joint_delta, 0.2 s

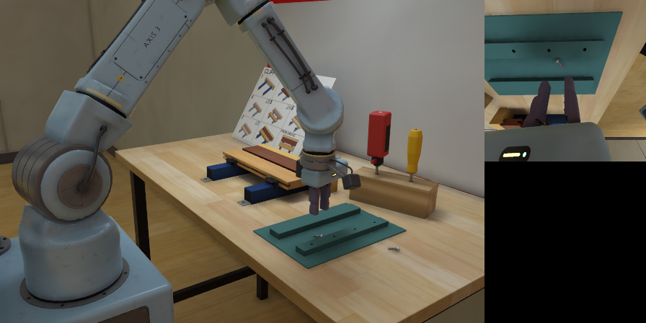R joints -12 37 -29 115 20 41 -148, 512 -76 75, 0 0 -100, -98 -18 -1, 24. Torso joints 518. Base. Camera -52 -665 431, 52 80 -31, 84 -55 0

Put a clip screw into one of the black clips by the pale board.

R511520516503526473506500 B500500500
